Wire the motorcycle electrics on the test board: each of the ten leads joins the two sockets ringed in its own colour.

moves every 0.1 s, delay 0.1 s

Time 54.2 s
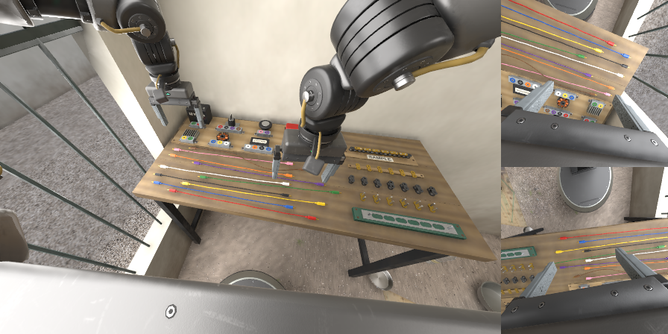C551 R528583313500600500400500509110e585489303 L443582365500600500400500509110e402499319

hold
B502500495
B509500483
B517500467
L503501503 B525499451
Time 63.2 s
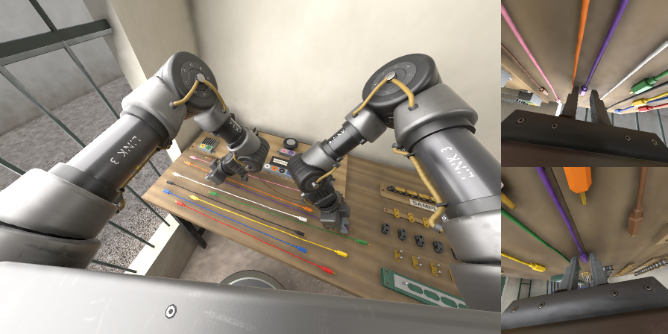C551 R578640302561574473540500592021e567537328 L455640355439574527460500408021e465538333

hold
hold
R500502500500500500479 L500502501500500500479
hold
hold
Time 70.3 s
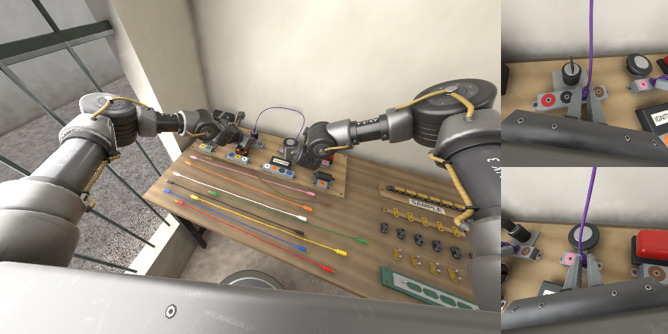C551 R543631384501565576600500499012e593545324 L502631402553565555572500430011e415558338

R500498500 L500498500
hold
hold
R500498499500500500510 L500498499500500500510
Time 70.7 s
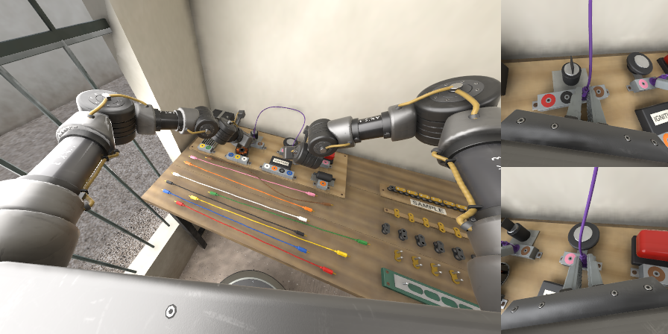C551 R543631383501567574600500499012e593544323 L501631400552567553571500430011e415556337

hold
hold
R500500499
R500500499 L499500499
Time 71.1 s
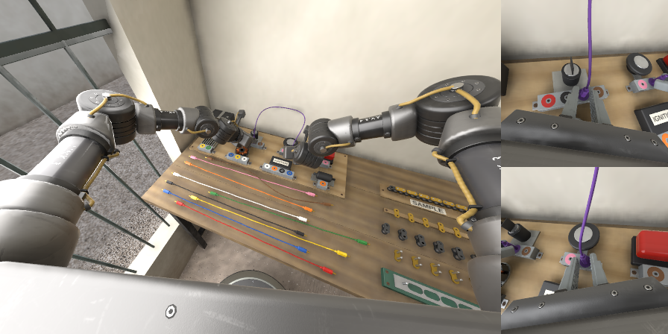C551 R543630383501567574600500499022e593544323 L502630400552567553571500430021e415556337

R500494494e498491500 L496495496500500501500
R500486487e500486499 L492487490499501503500
R499476479498498498500e500478498 L489475484498505508500
R500469475496497497500e501472496 L488468481497508514500
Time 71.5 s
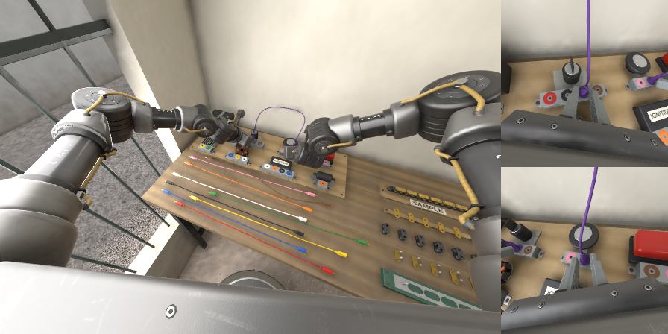C551 R543627379501567574600500499022e593539322 L499627398551569552571501429021e412551337

R500465477495496496500e499466495 L492466481495511521500
R501468480494495495500e500465493 L494469483493513525500
R503473481491493493500 L495473485492514527500
R507479479488491491500 L491479487492514528500
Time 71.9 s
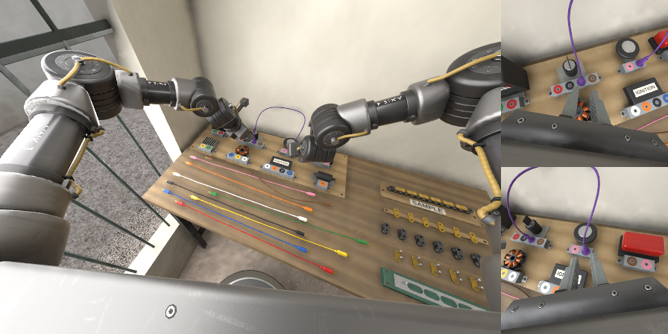C551 R543614371500572569600494506022e594525320 L496614391537584540556514419021e421531337

R510484475485488488500 L487485487493514528500
R513489472483486486500 L484490487493514527500
R515493470481485485500 L481494487493514527500
R517497469480485484500 L479497488493513526500
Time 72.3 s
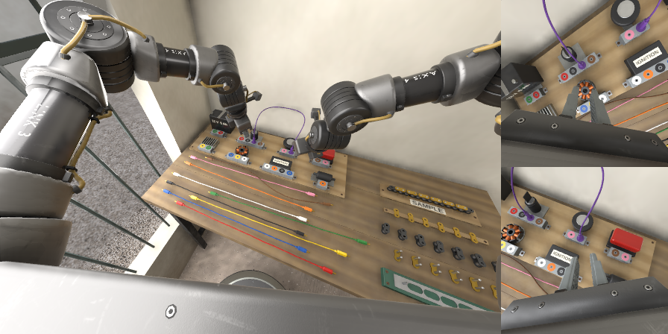C551 R547608361503585553595481525022e596516316 L491609386510596527532522408021e438519335

R518499469479484483500 L478499489493513525500
R518501469479483483500 L478501490494512523500
R517503469479483484500 L478503490494512522500e538496491
R518505468479484484500 L477504490495511522500e536500491
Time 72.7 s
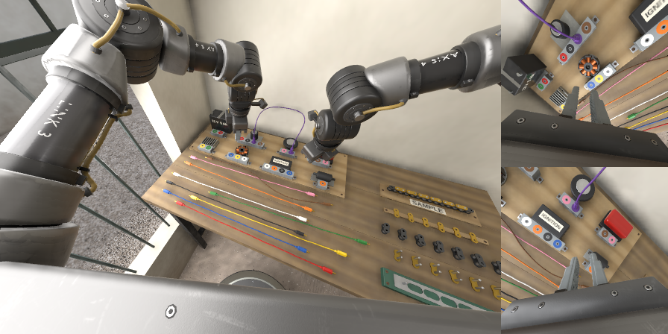C551 R555608348514594530580471552022e594510314 L482609382481596519508521403021e453517331

R518507469479484483500 L476505491495511521500
R518509471480484483500e475499508 L475509491495510520500
R515512472480484483500e466497509 L473513493495510519500
R515516473480484484500e460499509 L472516495495509518500
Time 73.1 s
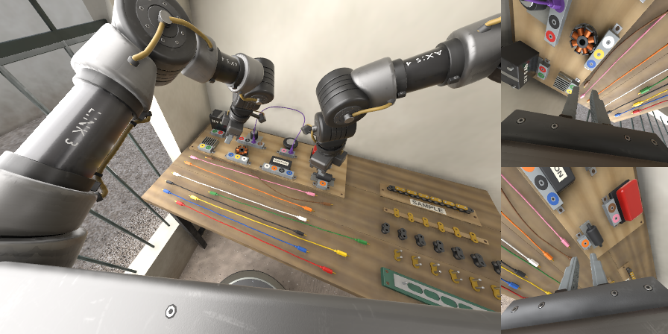C551 R562611336532594508559474576022e584509317 L472612378457589517488513402021e464520329

R514521475479484484500 L471520497496508517500
R513525478480484484500 L470524499496508515500
R510530482481485485500 L470529501497507512500
R507531487484487487500 L472531504498505509500
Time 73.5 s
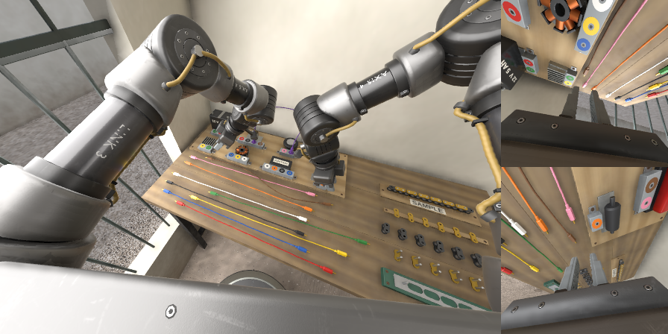C551 R567620326552585492536487592022e568517323 L460620377441578518475503403021e468529331

R504528492488490490500 L476528505499502505500
R502524495491493493500 L481523505500501503500
R501516497495496496500 L488515503
R501511498497498497500 L494510501
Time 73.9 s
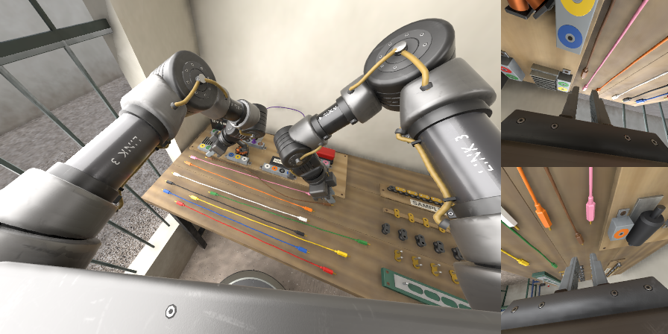C551 R569630323564576486523499597022e559529326 L452631379436574519472500404021e464539333

L497504501500500500500
R500502500500499500500 L498502501
hold
hold
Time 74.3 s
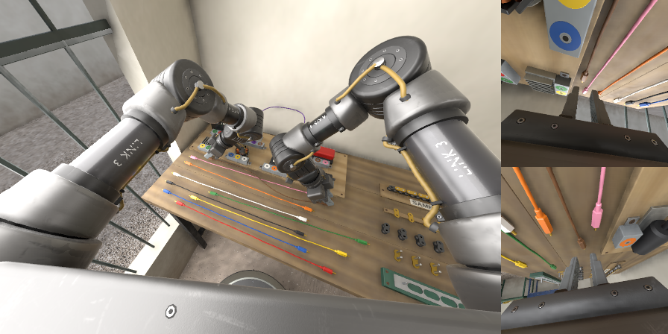C551 R569632323565574486521500598022e558531326 L450633379436574519472500404021e463540334

hold
L501500499500500500479
hold
L500500500
hold
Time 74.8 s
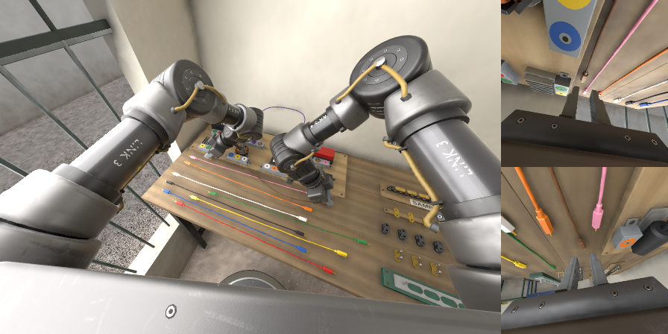C551 R569632323565575486521500598022e558531326 L450633379436574519472500404010e463541334

hold
hold
L500501500499502499500
L499503501496505498500
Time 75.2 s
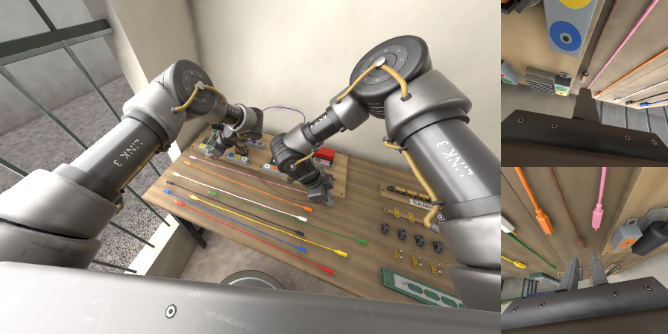C551 R569632323565575486521500598022e558531326 L450633379436575519471500404000e463540334

L498504502494508498500
L498505502493509498500
L499505502494509497500
L499505502494509497500e485498504
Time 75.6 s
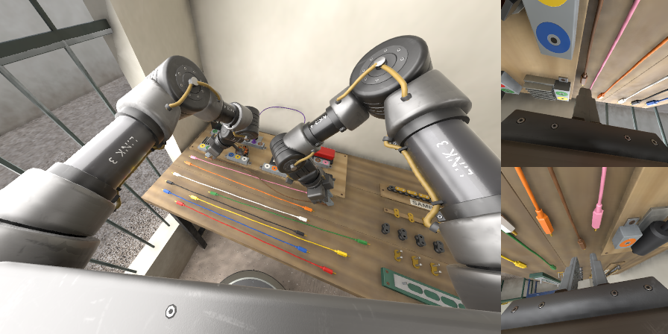C551 R569632323565575486521500598022e558531326 L450635380441578520460493409000e460539335

L499504502493509497500e483502505
L499505501493509497500e484501504
L499505502495507498500e489500502
R500500500 L499506501497504499500e495502501
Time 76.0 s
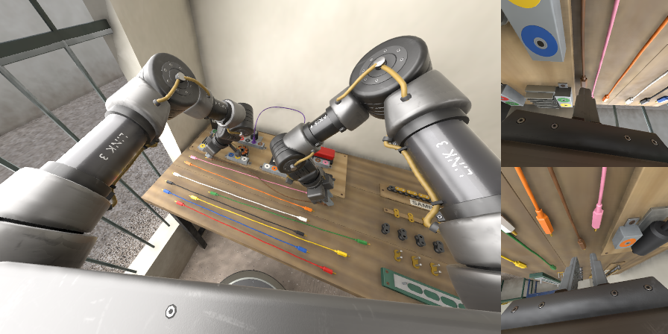C551 R569632323565575486521500598022e558531326 L449636381446582520449487415000e454539336

L500504499e498503501
L499502497
L498501496
L498501496
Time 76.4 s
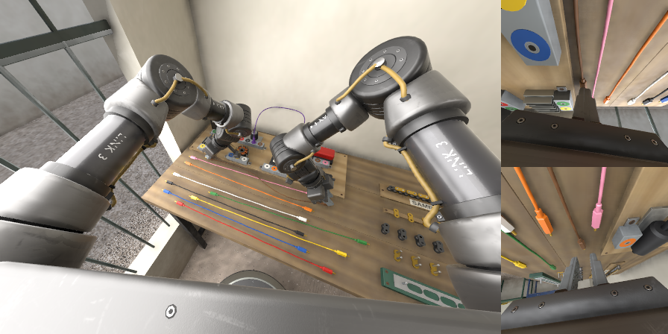C551 R569633323565575486521500598022e557531326 L449638380447582519448486416000e453540337

L498501495
L498501495
L498500495
L498497496
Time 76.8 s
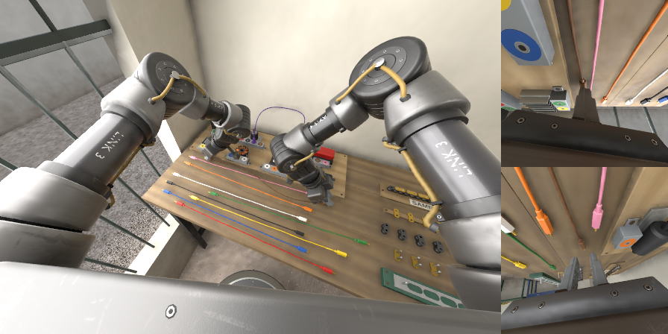C551 R569633323565575486521500598022e557531326 L448638379447582520448486416000e452539337

L500495498502498501521
L503494500505494502500
L506494502508491503500
L507494502509489503500
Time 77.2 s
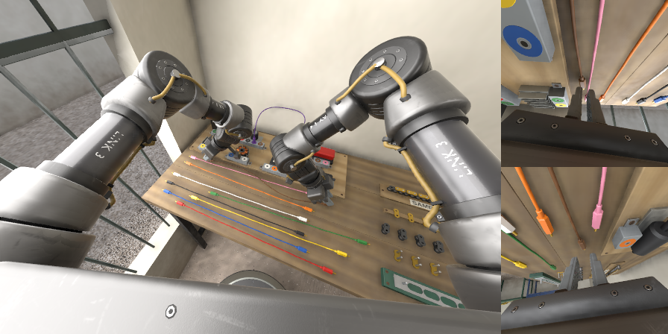C551 R569633323565575486521500598022e558531326 L449636379444580520454490412021e455539336

L506495501508490503500
L502495500507491503500
L499494500506493503500
L499495500504495502500
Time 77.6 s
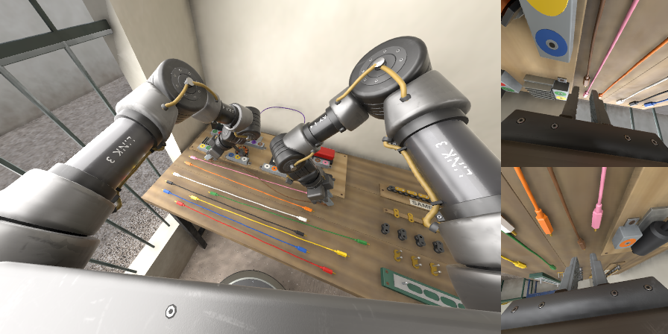C551 R569633323565575486521500598022e557531326 L450634379438575521466498406021e459541335

L500497500502497501500
hold
hold
L500500500501500500500
hold
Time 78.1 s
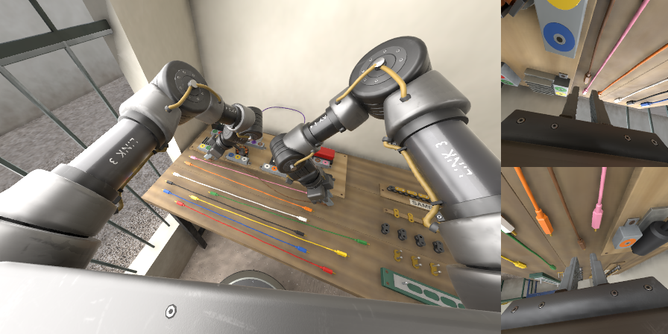C551 R569633323565575486521500598022e557531326 L450633379436574520469500405021e460542335

hold
R500501500 L506505498500497500491
R500502500 L511510497500495500500
R500503500500499500500 L513514497
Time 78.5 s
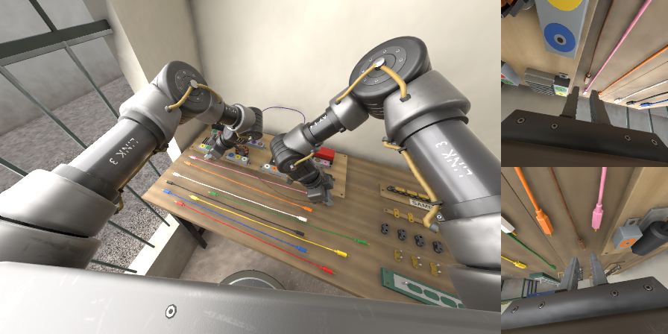C551 R569633323565575486521500598022e558531327 L452634379436574520471500404014e463545334

R500502500 L511513498
R499502500500499500500 L506512498
R499502500500499500500 L502509499500500500509
hold
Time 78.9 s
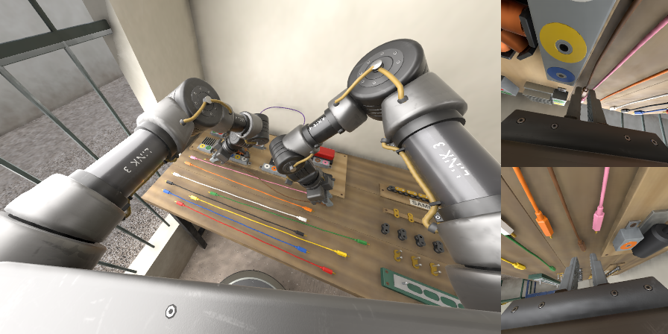C551 R569634323565575487520500598022e557532327 L455639378436574518473500404012e467550333

R500502500500499500500
R500502500 L500500499
R500503501500499500500 L499500497
R500502501500499500500 L498498497
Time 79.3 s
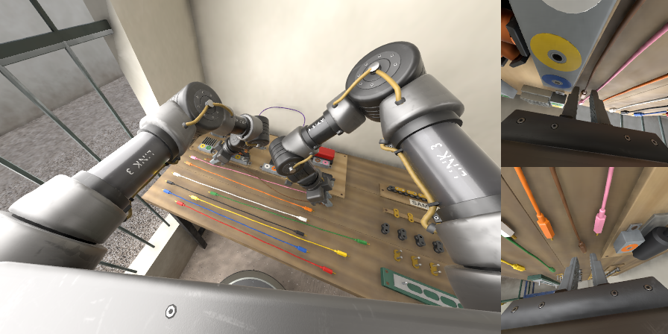C551 R569635323566575488518500598022e557533327 L455640377435574518473500404021e466550333

R500503500 L496495500
R500507499500499500500 L491495505
R500511499 L487498508
R500512500 L488503507
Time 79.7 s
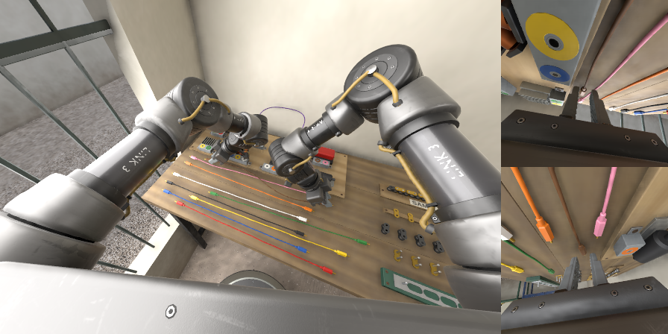C551 R569637323566575489517500599022e556535327 L453638378436574518473500404021e464548334

R500509501 L493506503
R500506500 L498506500
R500503499 L500503499
hold
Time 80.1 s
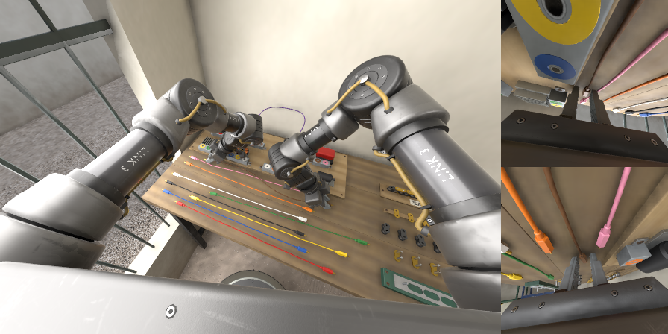C551 R569640323566575489517500599022e556538327 L450640379435574518473500404021e463550334

hold
R500501500500500500479 L500500500500500500479
hold
hold
